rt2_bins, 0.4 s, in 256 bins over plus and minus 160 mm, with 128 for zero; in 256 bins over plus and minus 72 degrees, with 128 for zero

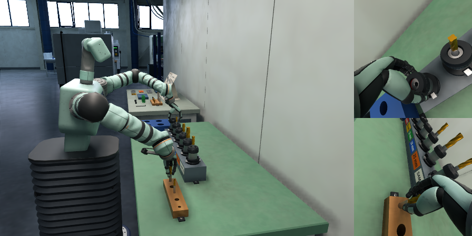R 409 -349 67, 0 0 -100, 61 79 0, 12, tips 13 27 105, 20 51 105, 6 51 105. L 528 202 142, -26 -2 -97, -96 -10 26, 44, tips 14 -10 105, 21 -66 105, 5 -67 105. Camera 239 -1313 576, 19 95 -26, 98 -20 1

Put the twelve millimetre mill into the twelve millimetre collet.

0 128 128 128 128 128 128 255 128 129 128 128 124 128 128 127 128 127 127 128 128 128 41 163 126 143 136 128 121 130 129 121 131
